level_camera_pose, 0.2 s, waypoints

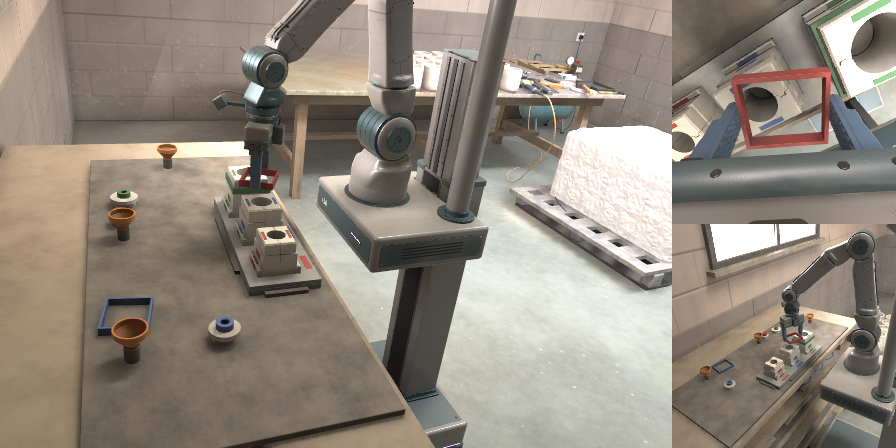R -113 455 1090, -1 100 0, 8 0 100, 77. Base. Camera 614, 5 45 89, 99 -10 0
R472614522499600500508500600077 B500500500

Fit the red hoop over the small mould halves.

R481614494500600499475501597074 B500500499
